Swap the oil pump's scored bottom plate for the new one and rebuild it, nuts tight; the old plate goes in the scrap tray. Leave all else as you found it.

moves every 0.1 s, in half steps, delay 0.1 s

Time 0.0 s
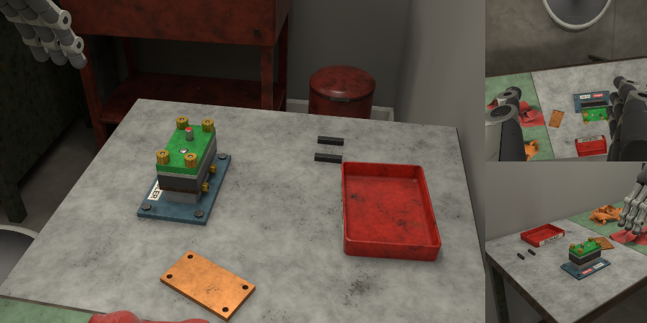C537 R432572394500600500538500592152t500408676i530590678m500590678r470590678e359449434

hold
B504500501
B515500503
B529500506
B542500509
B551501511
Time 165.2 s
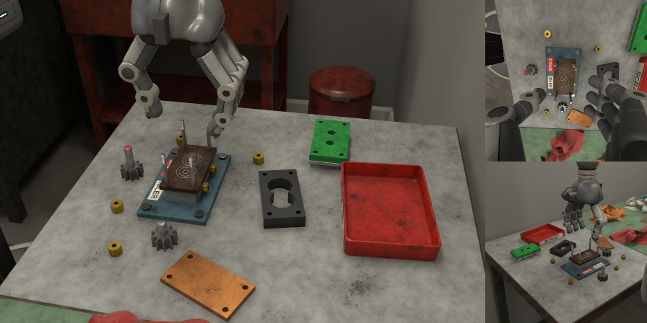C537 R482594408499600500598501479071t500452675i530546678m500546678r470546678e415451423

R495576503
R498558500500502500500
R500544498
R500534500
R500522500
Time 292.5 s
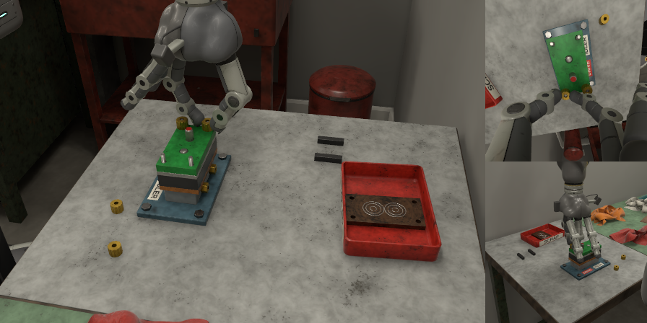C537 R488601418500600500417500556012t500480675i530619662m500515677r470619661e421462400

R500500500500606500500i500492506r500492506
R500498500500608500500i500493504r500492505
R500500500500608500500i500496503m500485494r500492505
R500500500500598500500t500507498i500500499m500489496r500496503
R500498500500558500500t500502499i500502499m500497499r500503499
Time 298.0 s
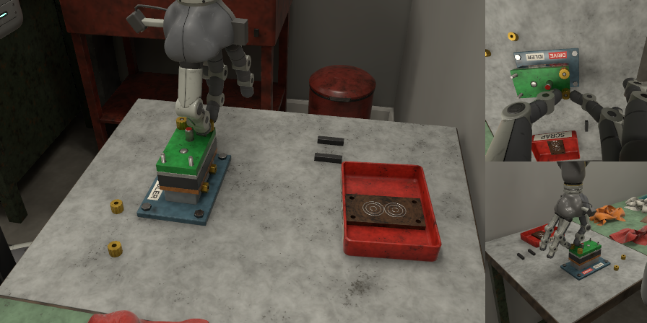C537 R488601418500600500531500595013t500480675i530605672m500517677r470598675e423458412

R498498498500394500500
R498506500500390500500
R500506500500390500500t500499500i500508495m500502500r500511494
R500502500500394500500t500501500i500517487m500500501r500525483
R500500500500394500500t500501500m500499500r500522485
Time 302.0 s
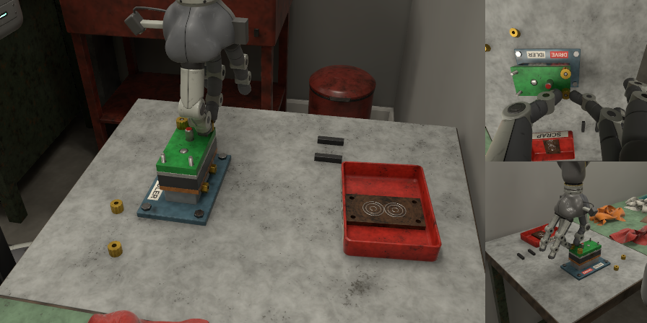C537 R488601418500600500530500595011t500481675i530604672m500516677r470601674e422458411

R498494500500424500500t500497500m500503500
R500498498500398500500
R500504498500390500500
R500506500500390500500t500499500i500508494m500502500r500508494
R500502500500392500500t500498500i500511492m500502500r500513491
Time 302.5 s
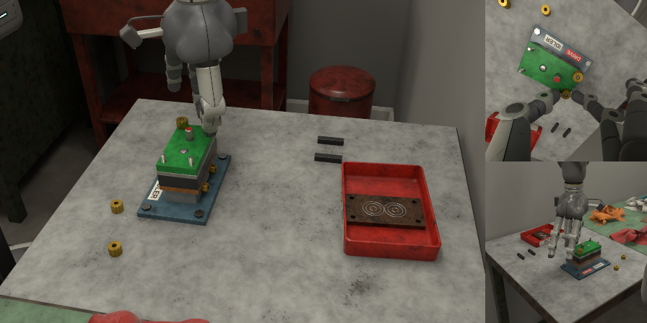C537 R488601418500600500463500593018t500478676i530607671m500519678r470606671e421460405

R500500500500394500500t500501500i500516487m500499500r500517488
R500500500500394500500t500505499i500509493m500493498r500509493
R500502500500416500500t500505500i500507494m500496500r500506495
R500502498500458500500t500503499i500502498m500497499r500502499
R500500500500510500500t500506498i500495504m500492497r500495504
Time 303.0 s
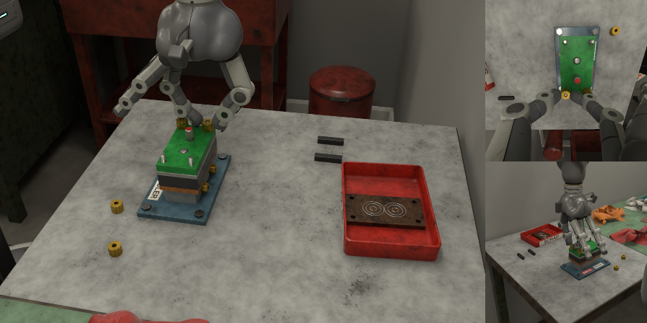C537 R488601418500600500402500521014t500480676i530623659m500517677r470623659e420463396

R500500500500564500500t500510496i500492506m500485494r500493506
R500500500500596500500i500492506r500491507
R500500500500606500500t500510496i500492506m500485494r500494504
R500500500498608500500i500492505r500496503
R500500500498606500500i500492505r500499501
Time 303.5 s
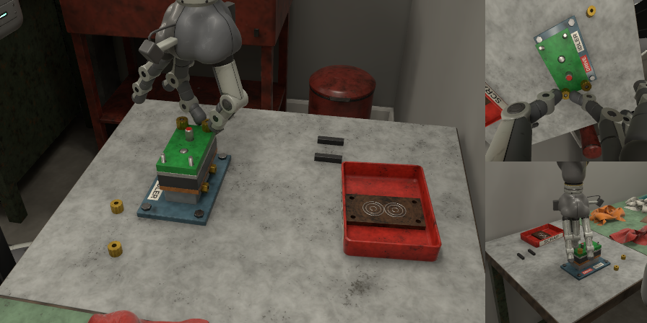C537 R488601418500600500431500572011t500481675i530614665m500515676r470610669e421461402

R500500500500606500500i500492505
R500500500500608500500i500492505
R500500500500598500500t500507498i500496502m500490497
R500498500500558500500t500502499i500502499m500497499
R500498500500508500500t500499500i500505497m500501500
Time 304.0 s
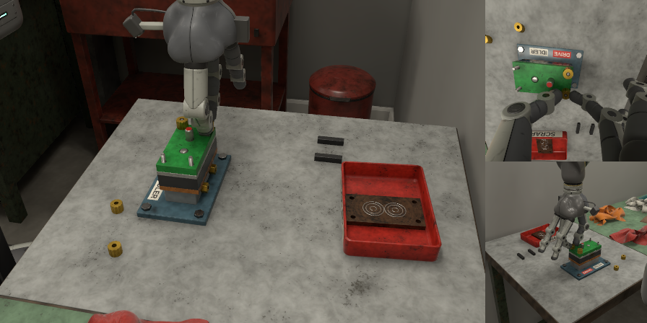C537 R488601418500600500525500597011t500481675i530603672m500515677r470609670e422458411

R498496498500452500500t500498500m500502500
R498494500500410500500t500498500m500502500
R500500500500392500500t500498500
R500506498500390500500i500505497m500502500r500503498
R500506500500392500500t500498500i500510493m500502500r500508494
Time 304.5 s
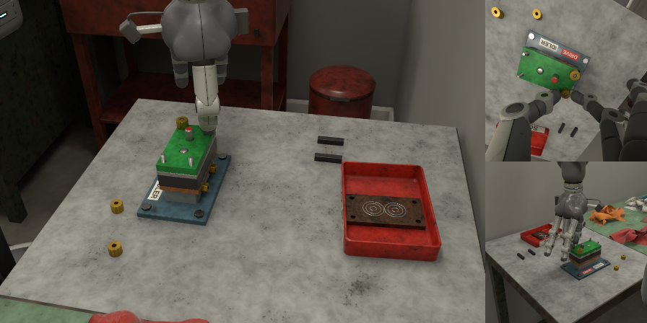C537 R488600418500600500475500597016t500479675i530608669m500518677r470609670e421459407

R500502500500394500500t500502501i500516488m500499501r500515487e495516458
R500500500500394500500t500501500i500512491m500499500r500513489
R500500498500398500500t500505499i500503498m500493498r500508494
R500500500500432500500t500510497i500494505m500487495r500501499
R500500500500474500500t500511496i500492506m500485494r500494504
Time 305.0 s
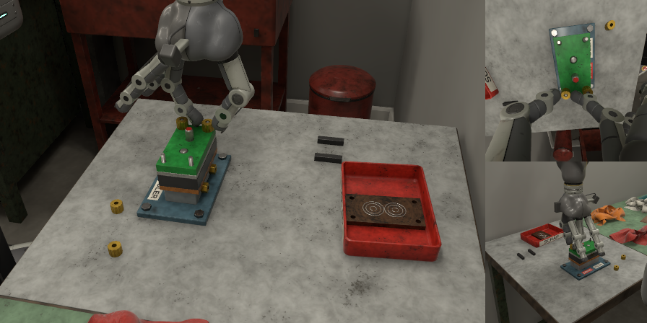C537 R488601418500600500404500528015t500479676i530623658m500517677r470620661e420463397

R500500500i500492506r500492506
Ri500492506m500486495r500492506
Ri500492505r500492505
Ri500492505r500492505
R500500500500504500500t500511496i500492505m500484494r500492505
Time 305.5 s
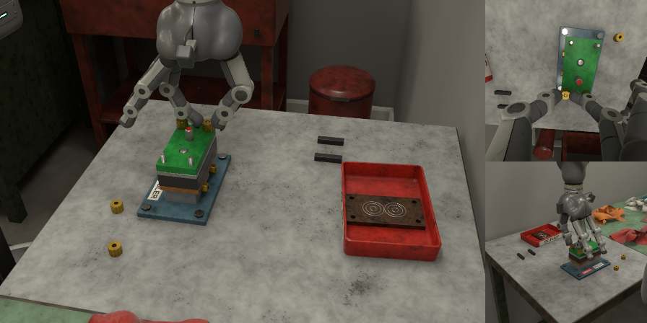C537 R488601418500600500401500517011t500481675i530610668m500515677r470610668e420464396

R500500500500536500500t500512495i500492505m500482492r500492505
R500500500500578500500t500513495i500492504r500493504
R500502500500600500500i500493503m500482492
R500500500500606500500i500494502r500497501
R500500500500606500500r500498501
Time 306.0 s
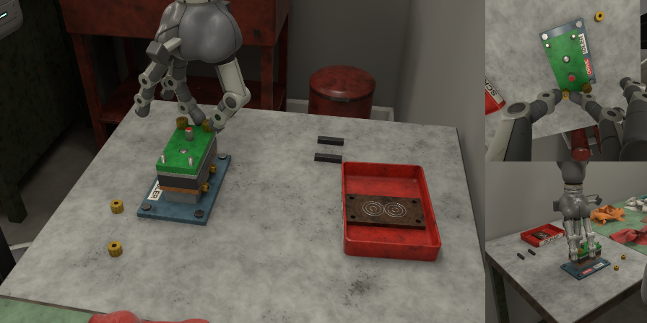C537 R488601418500600500422500563010t500482675i530598675m500515676r470599675e421462400

R500502500500606500500i500498501r500498501
R500500500500604500500r500497501
R500500500500600500500
R500500500500568500500
R500500500500526500500
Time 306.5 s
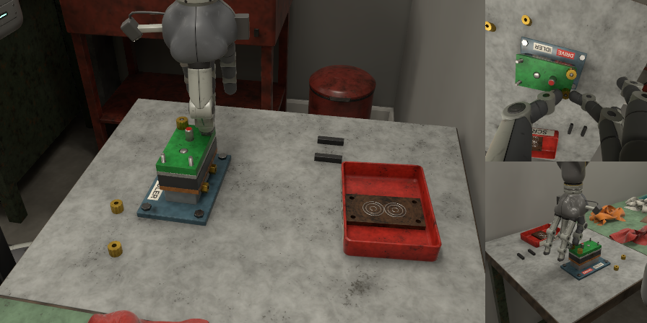C537 R488601418500600500512500599010t500482675i530594676m500515676r470595676e422459409

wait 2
Rt500507498m500489496
Rt500501500m500498500
Rt500499500m500501500
Rt500498500m500502500
Rt500497499m500503499
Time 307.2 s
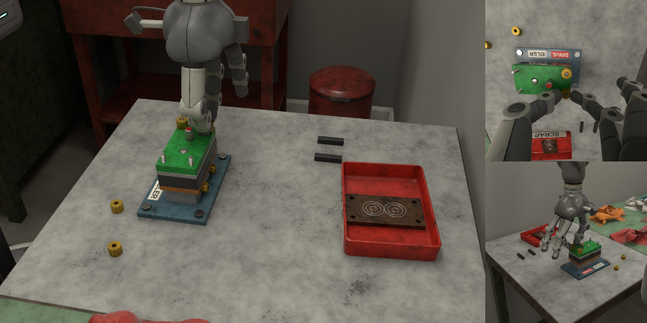C537 R488601418500600500523500597013t500480676i530594676m500517677r470595676e422458410

Rt500497500
hold
Rt500498500i500511494m500502501r500511494
R500498500t500498500i500520489m500503501r500519489
R500490500t500498500i500520488m500503501r500520488
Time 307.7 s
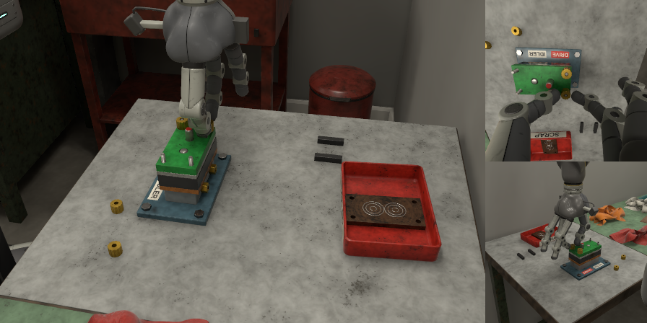C537 R488601418500600500523500597019t500477675i530600673m500520677r470600673e422458410

R500478500i500514491r500518488
R500470500i500511492m500502501r500511492
R495466495500498500500t500499501i500509493r500507494
R478464486500494500500
R461468474500488500500
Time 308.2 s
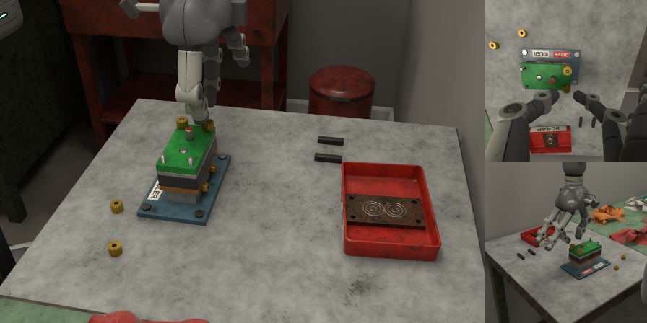C537 R487594417500600500522500598024t500475676i530622659m500523678r470622659e418456412

R440480460500480500500r500502499
R423498450500474500500i500501499
R416518445500472502500
R416534445500474502500
R425548451500476500500r500502498
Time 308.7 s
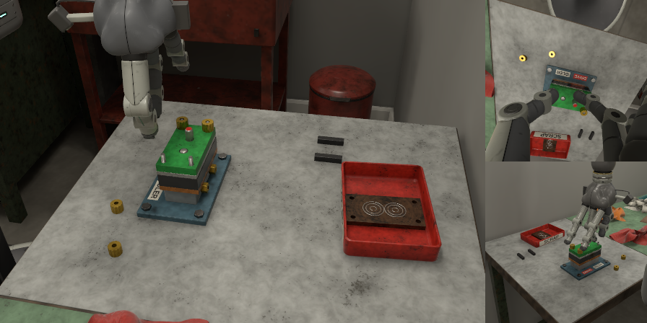C537 R468593405500600500500500600025t500475676i530624657m500523678r470623658e404450411

R437556459498480500500r500502498
R457558471498486502500
R476554483500492500500
R488544492500496500500r500503497
R493528497
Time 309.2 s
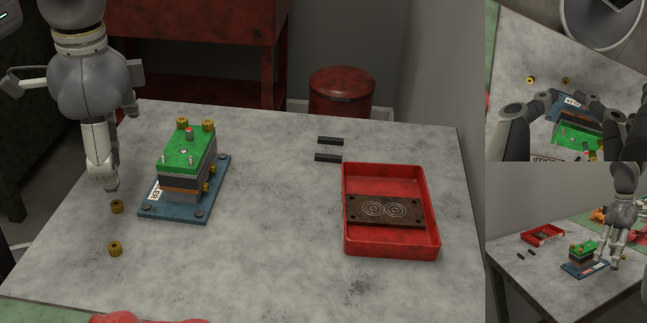C537 R455608396500600501485499599025t500475676i530624657m500523678r470623659e405453403

R498512500
hold
R500500500
hold
R500508500
R500526500
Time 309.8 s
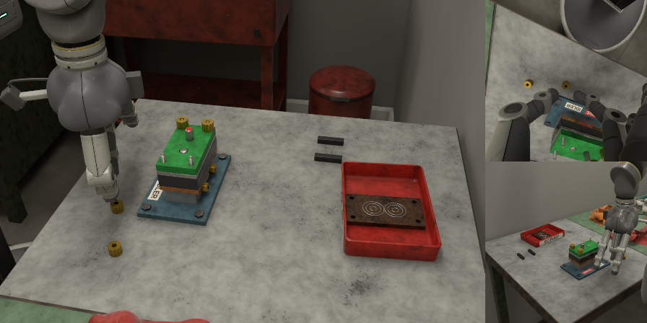C537 R454611396500600500485500599025t500475676i530624657m500523678r470623659e408455401

R500538500
R502538500
R500530500
R498522500
R500514500
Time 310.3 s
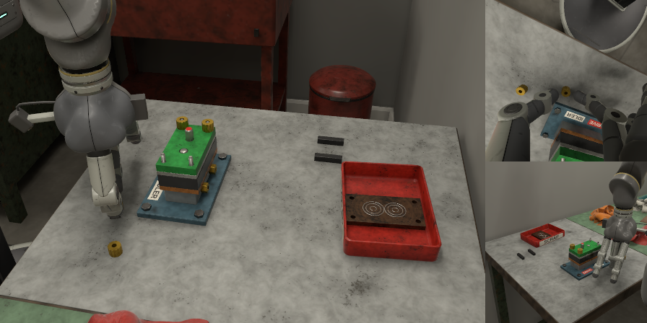C537 R454620396500600500485500599025t500475676i530624657m500523678r470623659e415460398

hold
hold
hold
Rt500506500m500495500r500502498
hold
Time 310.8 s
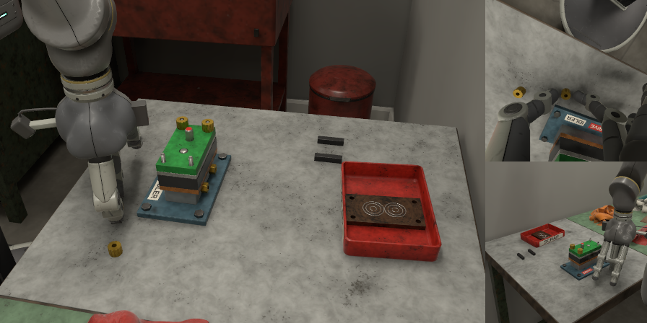C537 R454621396500600500485500599024t500475676i530624657m500523678r470622659e417461398

Rt500506500m500495500
Rt500503499m500497499
Rt500506498i500496503m500491497r500501499
Rt500510496i500493506m500485494r500497502
Rt500511495i500492506m500483493r500493505
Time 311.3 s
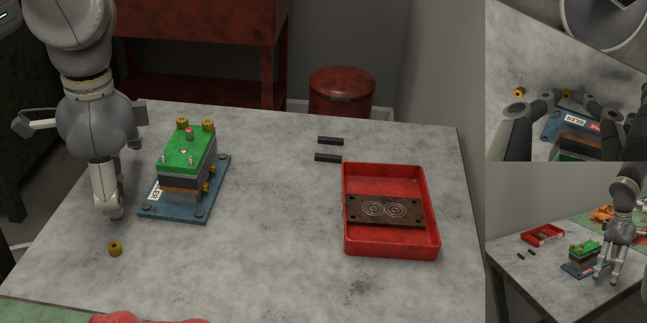C537 R454621396500600500485500599013t500481676i530621660m500517678r470619662e417461398

Rt500512495i500492506m500483493r500493506
Rt500511496i500492506r500496503
Ri500492505r500498501
Ri500492505r500498501
R500496500i500492505r500496502
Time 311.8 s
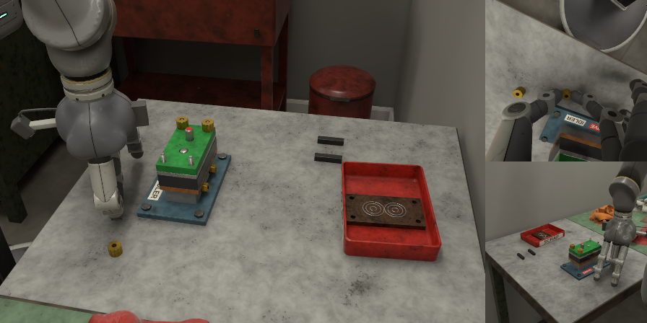C537 R454621396500600500485500599012t500481675i530610668m500517678r470609669e417461398

R500490500i500492505r500494503
R500478500i500492504r500494504
R500458500500502500500i500492504r500493504
R504438499500508500500i500493503
R509422502500516500500r500498501
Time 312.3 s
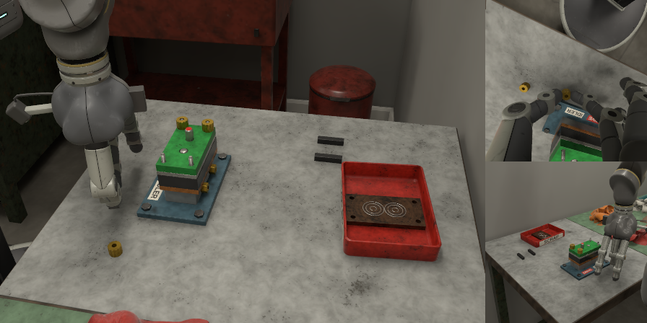C537 R455614396500600500487500599012t500481675i530598674m500517678r470601674e412458399

R517412502500532500500r500499500
R530408504500558500500
R542418505500580502500r500498501
R549440507502594502500r500497501
R553466507502598500500
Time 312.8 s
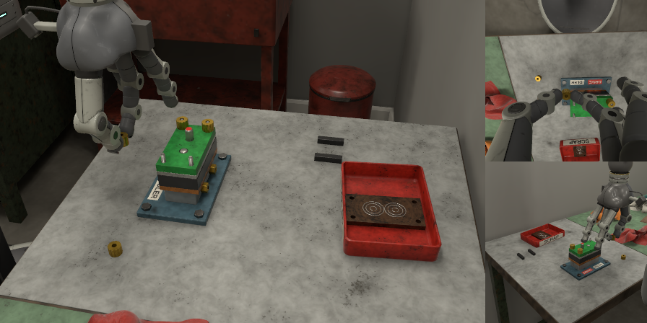C537 R462591397500600499538501593012t500481675i530595676m500517678r470598675e399448412

R550490505500596500500
R542508505500584500500r500498501
R530518504500558500500
R515520503500530500500
R506510501500512498500
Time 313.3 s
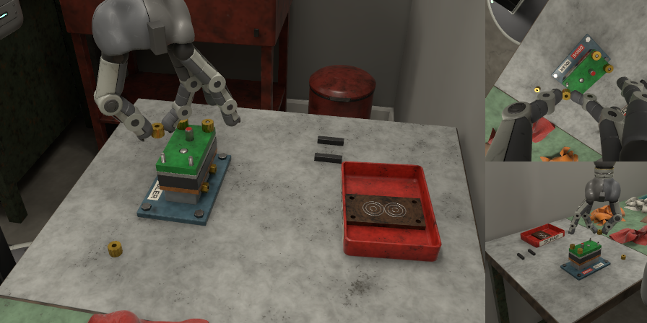C537 R473591399499600500591501543012t500482675i530595676m500517678r470595676e407450414

hold
hold
hold
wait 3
R500502500
R498506500
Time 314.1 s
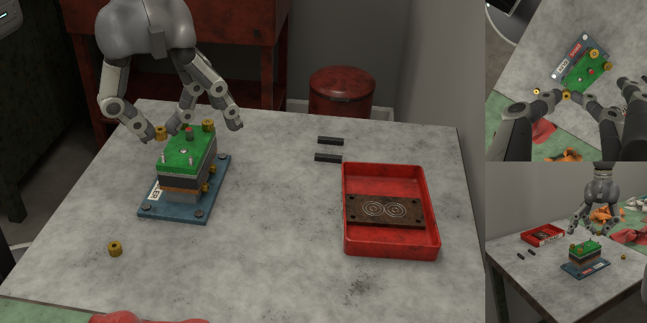C537 R474592399500600500592500540012t500482675i530595676m500517678r470594677e408450414

R498510500
R500510500
R500510500
R500512500
R500512500
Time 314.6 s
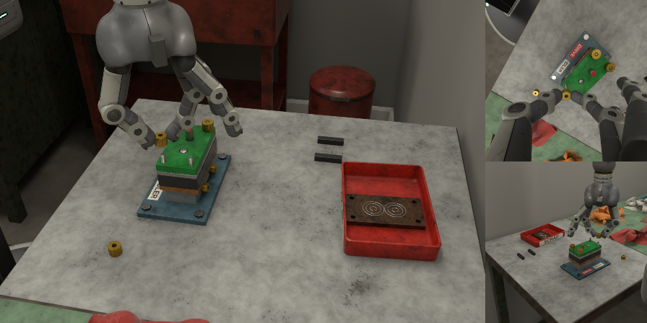C537 R473595399500600500592500540012t500482675i530595676m500517678r470594677e410451413

R500510500
R500510500
R500510500
R500510500
R498512500
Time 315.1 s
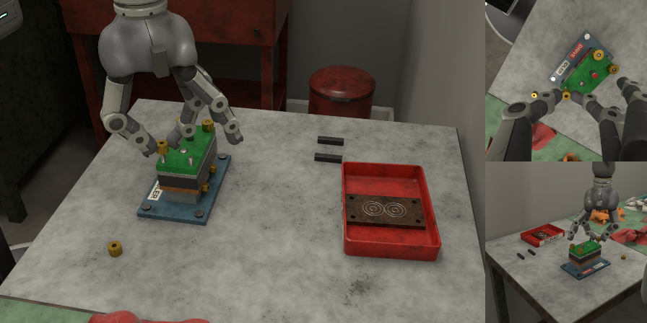C537 R474598399500600500592500540012t500482675i530595676m500517678r470594677e411452412

R498512500
R500510500
R502508500
R500508500
hold
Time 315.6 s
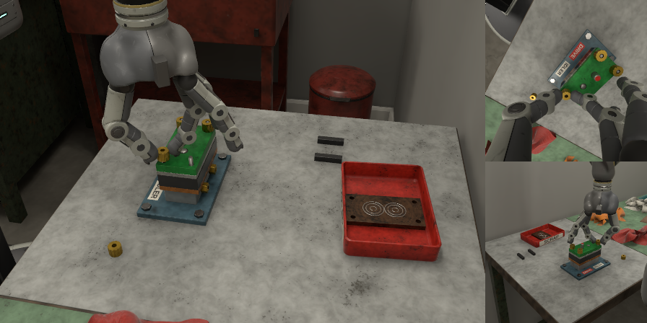C537 R473601399500600500592500540012t500481675i530595676m500517678r470594677e413454411

hold
hold
R502500500500546500500
R502500500500594500500
R502500500500608500500
R502500500500608500500
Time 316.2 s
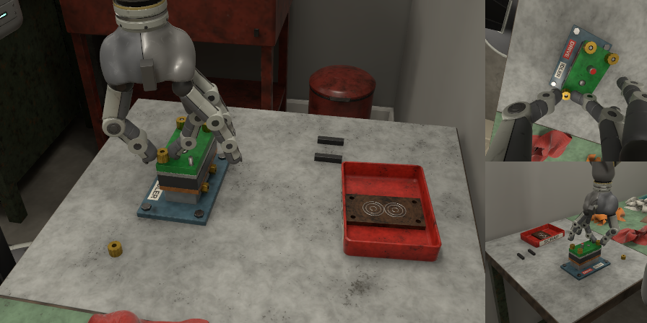C537 R473601399500600500600500505012t500481675i530595676m500517677r470594677e415454413

R502500500500610500500
R500500500500612500500
R500500500500612500500
R500500498500614500500
R500500498500614498500
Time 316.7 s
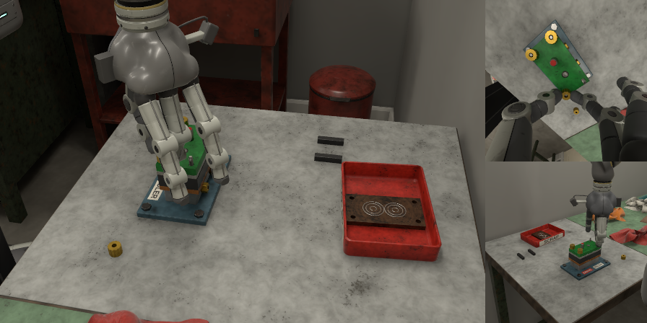C537 R473601399500600500552500414012t500481676i530595676m500517677r470594677e418453421

R500500500500614498500
R500500500500614500500e511502522
R500502500500612500500
R500502500500612500500
R498500500500612500500
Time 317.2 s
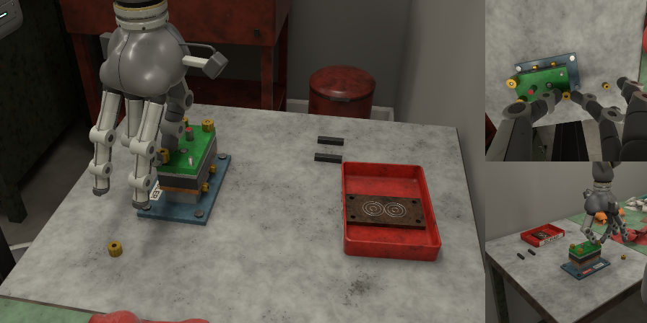C537 R473601399500600500447500415012t500481676i530595676m500517677r470594677e421453428

R500500500500614500500
R500502500500614500500
R500500500500612500500
R498500500500614500500
R500502502500614502500
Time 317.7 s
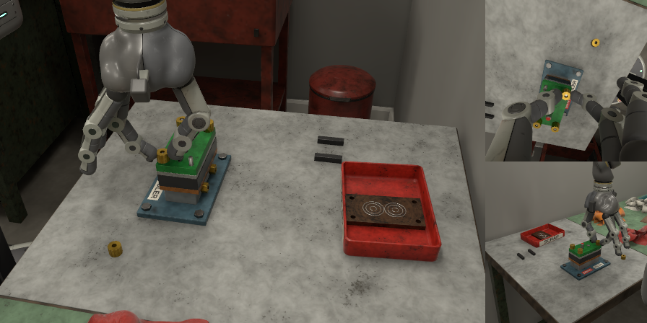C537 R473601399500600500400500510012t500481676i530595676m500517677r470594677e425455438

R500502502500610502500t500509497m500486495e517514537
R500500500500574500500t500504499m500494498
R498498500t500499500m500501500e506504517
R500498500500476500500t500498500m500502500e502500510
R500496502498436500500t500497500m500503500
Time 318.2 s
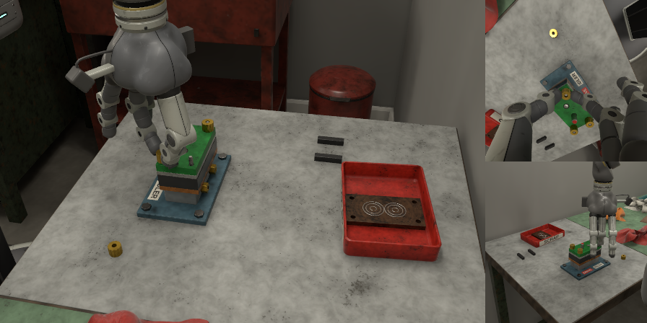C537 R473601399500600500436500577014t500480676i530595676m500518678r470594677e428458446

R500496500500418500500
R498496498500404500500t500498500i500504498r500504498
R500498498500392500500t500498500i500517491m500501500r500516491
R500500500500388500500i500520489m500501500r500517491
R502500500500386500500i500516490m500501500r500516490
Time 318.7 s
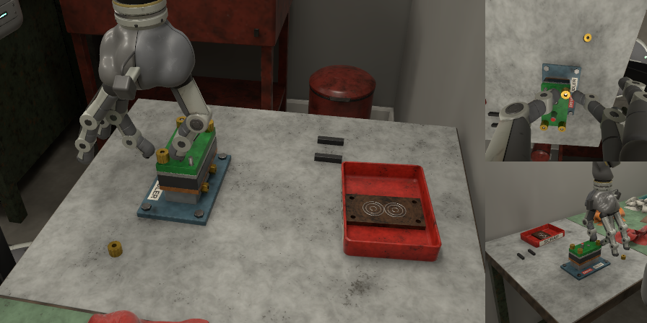C537 R473600399500600500400500506020t500477676i530600673m500521678r470600674e425455440

R500500500500386500500i500513491r500515489
R500498500500388500500i500510492r500512490
R500498498500388500500i500508494r500509493
R500500498500386500500
R500500500502386500500
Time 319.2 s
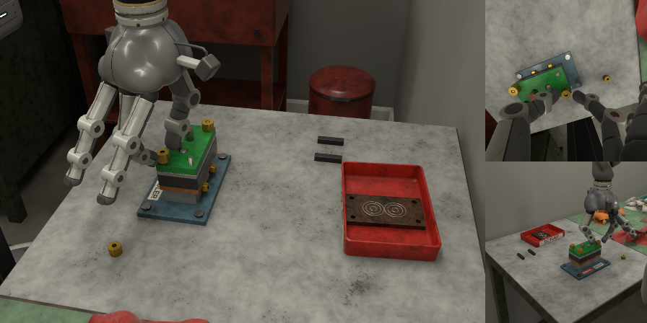C537 R473600399500600499450499413022t500476676i530623659m500521678r470623658e421453431

R500500500500386502500
R500500500500388500500
R500500502500388500500
R500504500500388500500
R500506500500386500500
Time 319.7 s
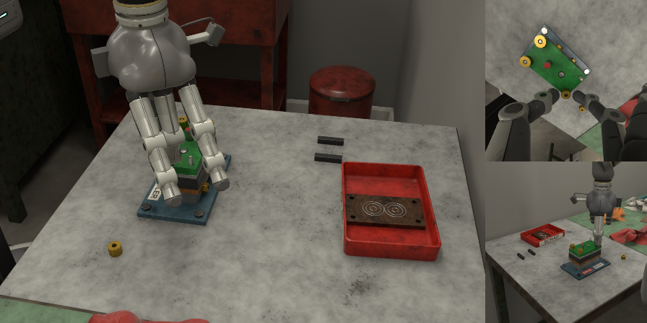C537 R473600399500600499555500417022t500476676i530625657m500522678r470624657e418453423

R500506500500386502500
R500502500500388502500t500505500m500496500
R500500500502390500500t500506500
R500500500502396500500m500496500
R500500500500434500500t500502499m500498499
